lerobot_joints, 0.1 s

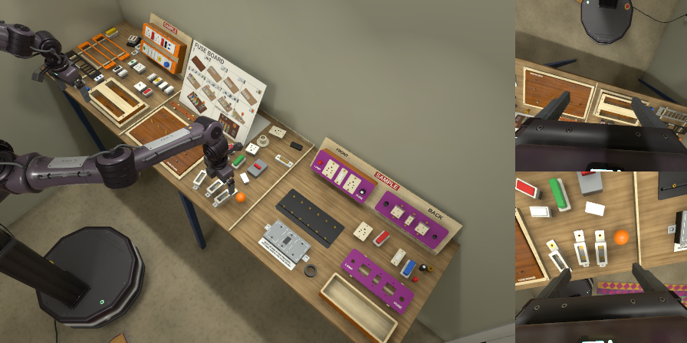R joints 105 63 -127 52 -75 20 97, 481 -607 143, 0 0 -100, -31 -95 0, 110. L joints 153 -3 -136 101 -29 53 -163, 443 -20 330, 0 0 -100, 0 100 0, 110. Torso joints 807. Base. Camera -35 -1055 1270, 46 26 -85, 50 -87 0
{"right_j1.pos": 105.4, "right_j2.pos": 63.0, "right_j3.pos": -127.1, "right_j4.pos": 52.0, "right_j5.pos": -75.2, "right_j6.pos": 19.7, "right_j7.pos": 97.4, "right_grip.pos": 100, "left_j1.pos": 152.7, "left_j2.pos": -2.7, "left_j3.pos": -135.9, "left_j4.pos": 100.8, "left_j5.pos": -29.2, "left_j6.pos": 53.5, "left_j7.pos": -162.7, "left_grip.pos": 100, "t1.pos": 807.4, "forward.pos": 0.0, "left.pos": 0.0, "turn_left.pos": 0.0}

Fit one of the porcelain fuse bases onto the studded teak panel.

{"right_j1.pos": 104.2, "right_j2.pos": 62.8, "right_j3.pos": -126.9, "right_j4.pos": 51.6, "right_j5.pos": -74.3, "right_j6.pos": 20.0, "right_j7.pos": 97.6, "right_grip.pos": 100, "left_j1.pos": 152.7, "left_j2.pos": -2.7, "left_j3.pos": -135.9, "left_j4.pos": 100.8, "left_j5.pos": -29.2, "left_j6.pos": 53.5, "left_j7.pos": -162.7, "left_grip.pos": 100, "t1.pos": 807.3, "forward.pos": 0.0, "left.pos": 0.0, "turn_left.pos": 0.0}
